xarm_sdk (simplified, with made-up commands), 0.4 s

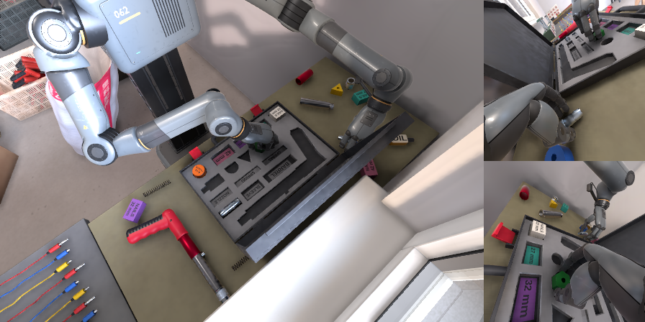R 467 76 33, 0 0 -100, 50 86 0, 29, tips 16 24 123, 26 70 125, 6 70 124, -14 43 57. L 642 310 18, 0 0 -100, -24 97 0, 32, tips 17 -22 124, 26 -71 125, 6 -71 125, -13 -40 67. Base. Camera 793 -200 758, -39 24 -89, 63 77 -7
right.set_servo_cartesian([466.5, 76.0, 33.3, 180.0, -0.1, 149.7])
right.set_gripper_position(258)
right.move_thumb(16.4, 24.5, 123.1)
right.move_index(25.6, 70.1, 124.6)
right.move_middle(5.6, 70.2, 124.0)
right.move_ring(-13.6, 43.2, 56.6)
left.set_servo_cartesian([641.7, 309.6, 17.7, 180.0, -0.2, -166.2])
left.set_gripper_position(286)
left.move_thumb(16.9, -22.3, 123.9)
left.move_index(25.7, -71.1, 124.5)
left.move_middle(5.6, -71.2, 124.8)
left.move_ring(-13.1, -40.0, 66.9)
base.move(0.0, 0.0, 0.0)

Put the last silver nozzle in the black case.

right.set_gripper_position(127)
right.move_thumb(17.6, 36.7, 120.6)
right.move_index(24.7, 62.4, 122.8)
right.move_middle(5.6, 64.3, 122.1)
right.move_ring(-13.5, 42.8, 56.6)
left.set_servo_cartesian([642.3, 307.2, 16.6, 180.0, -0.3, -166.2])
left.set_gripper_position(188)
left.move_thumb(16.9, -28.7, 123.9)
left.move_index(25.7, -66.1, 124.5)
left.move_middle(5.6, -65.4, 124.8)
left.move_ring(-13.1, -40.1, 67.3)
base.move(0.1, 0.0, 0.0)
